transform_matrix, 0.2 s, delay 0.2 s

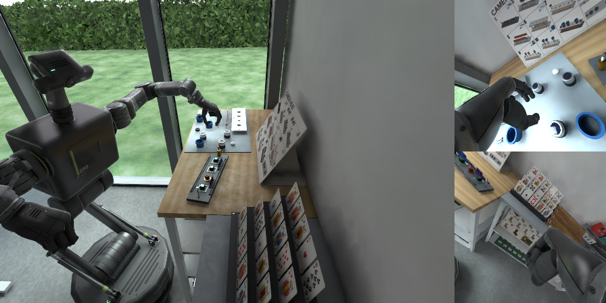R 342 -306 167, -1 0 -100, 94 33 0, 0, tips 21 44 80, 17 48 125, 6 43 74, -10 40 66, -22 39 59. L 374 525 95, 1 1 -100, -91 -42 -2, 34, tips 15 -22 124, 24 -71 126, 6 -72 126, -10 -41 66, -21 -39 59. Base. Camera 837 -506 654, -29 78 -55, 94 33 -3
right matrix: -0.328 0.945 -0.007 0.342 0.945 0.328 0.004 -0.306 0.006 -0.005 -1.000 0.167; gripper: 0.000; thumb: 0.021 0.044 0.080; index: 0.017 0.048 0.125; middle: 0.006 0.043 0.074; ring: -0.010 0.040 0.066; little: -0.022 0.039 0.059
left matrix: 0.424 -0.906 0.013 0.374 -0.906 -0.424 0.012 0.525 -0.005 -0.017 -1.000 0.095; gripper: 0.034; thumb: 0.015 -0.022 0.124; index: 0.024 -0.071 0.126; middle: 0.006 -0.072 0.126; ring: -0.010 -0.041 0.066; little: -0.021 -0.039 0.059
base: 0.000 0.000 0.000

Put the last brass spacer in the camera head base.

right matrix: -0.328 0.945 -0.006 0.342 0.945 0.328 0.003 -0.306 0.005 -0.005 -1.000 0.168; middle: 0.006 0.043 0.075
left matrix: 0.380 -0.925 0.016 0.320 -0.925 -0.380 0.007 0.616 -0.001 -0.017 -1.000 0.090; thumb: 0.015 -0.023 0.124; little: -0.022 -0.039 0.060
